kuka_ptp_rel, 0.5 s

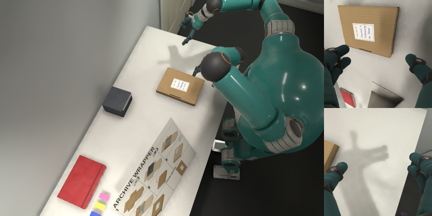R joints 3 70 11 125 62 -71 112, 433 -401 137, 55 9 -83, 17 -99 0, 105, tips 0 -62 145, 12 60 147, -12 60 147. L joints 138 12 -101 118 -97 62 -56, 293 -111 165, 42 -4 -91, -88 23 -42, 96, tips 0 57 146, 12 -56 147, -12 -56 147. Torso joints 468. Base. Camera 367 592 1239, 9 -43 -90, -99 -17 -2

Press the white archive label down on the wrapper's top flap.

END
